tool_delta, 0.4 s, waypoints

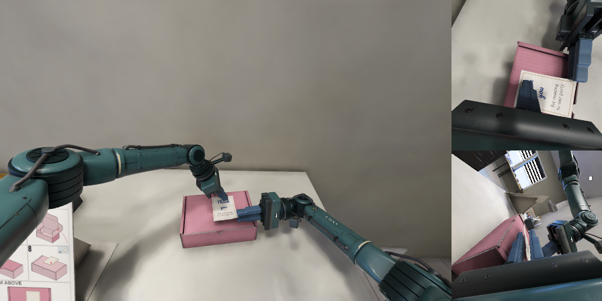R 47 480 367, -98 0 -18, -3 -98 20, 12. L -6 487 450, 45 89 5, 12 -1 -99, 0. Base. Camera 1360, 0 55 84, 100 0 0

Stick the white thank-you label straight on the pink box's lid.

R502507453500500500500 L501536497500500500501 B500500500
